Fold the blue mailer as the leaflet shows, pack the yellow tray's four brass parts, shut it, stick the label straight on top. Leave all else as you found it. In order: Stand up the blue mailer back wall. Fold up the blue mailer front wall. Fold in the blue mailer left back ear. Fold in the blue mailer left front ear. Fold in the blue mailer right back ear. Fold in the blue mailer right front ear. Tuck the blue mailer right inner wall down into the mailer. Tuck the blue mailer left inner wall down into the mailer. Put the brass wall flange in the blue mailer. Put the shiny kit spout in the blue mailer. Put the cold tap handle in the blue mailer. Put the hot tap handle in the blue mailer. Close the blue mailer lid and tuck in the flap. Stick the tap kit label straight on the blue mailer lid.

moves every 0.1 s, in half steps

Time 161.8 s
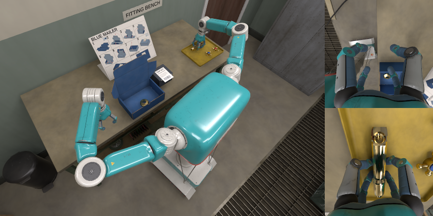C559 R584741542500600500492500400031t500479623i524500622m500524623r478500623e630668488 L439700347500600500400500510068t500541623i540500623m500460623r460500623e449657276

R501498499r532500479
R501488499m500466479
R501474499
R500452500
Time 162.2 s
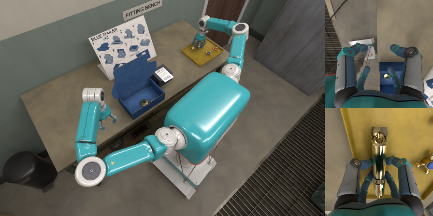C559 R584739542500600500493500400031t500479623i524500622m500524623r479500622e631668488 L439700347500600500400500510068t500541623i540500623m500460623r460500623e449657276

R501434499
R501414499
R501406499e502472493
R500416497e497472494
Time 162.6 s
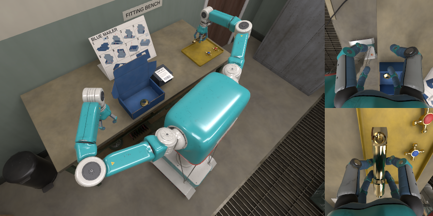C559 R584721542500600500492500400031t500479623i524500622m500524623r479500622e632663487 L439700347500600500400500510068t500541623i540500623m500460623r460500623e449657276

R500436497
R501464499
hold
hold
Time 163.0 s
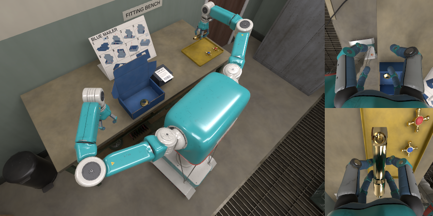C559 R584715542500600500492500400031t500479623i524500622m500524623r479500622e632661486 L439700347500600500400500510068t500541623i540500623m500460623r460500623e449657276

hold
R487496474
R473496449
R458494424
